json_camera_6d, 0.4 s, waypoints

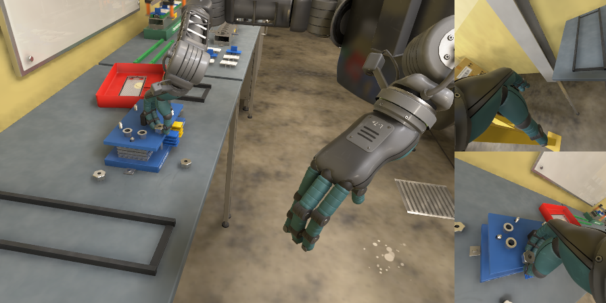R -171 -62 874, -4 83 56, -69 -43 59, 24, tips 11 26 124, 23 66 125, 6 64 124, -10 43 56. L 130 77 444, -5 83 56, 85 -26 46, 96, tips 15 12 123, 21 -106 124, 4 -106 125, -12 -107 122. Base. Camera 533, 5 -83 -56
{"right": {"position": [-0.171, -0.062, 0.874], "rotation": [-0.727, 0.362, -0.584, -0.685, -0.433, 0.585], "gripper": 0.024, "thumb": [0.011, 0.026, 0.124], "index": [0.023, 0.066, 0.125], "middle": [0.006, 0.064, 0.124], "ring": [-0.010, 0.043, 0.056]}, "left": {"position": [0.130, 0.077, 0.444], "rotation": [-0.529, -0.499, 0.686, 0.847, -0.259, 0.465], "gripper": 0.096, "thumb": [0.015, 0.012, 0.123], "index": [0.021, -0.106, 0.124], "middle": [0.004, -0.106, 0.125], "ring": [-0.012, -0.107, 0.122]}, "base": [0.000, 0.000, 0.000]}

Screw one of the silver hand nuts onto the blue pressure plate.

{"right": {"position": [-0.172, -0.061, 0.873], "rotation": [-0.001, 0.560, -0.828, -0.999, -0.031, -0.019], "gripper": 0.031, "thumb": [0.012, 0.022, 0.124], "index": [0.023, 0.070, 0.125], "middle": [0.006, 0.067, 0.124], "ring": [-0.010, 0.043, 0.056]}, "left": {"position": [0.129, 0.076, 0.443], "rotation": [-0.529, -0.499, 0.686, 0.847, -0.259, 0.465], "gripper": 0.096, "thumb": [0.015, 0.012, 0.123], "index": [0.021, -0.106, 0.124], "middle": [0.004, -0.106, 0.125], "ring": [-0.012, -0.107, 0.122]}, "base": [0.000, 0.000, 0.000]}
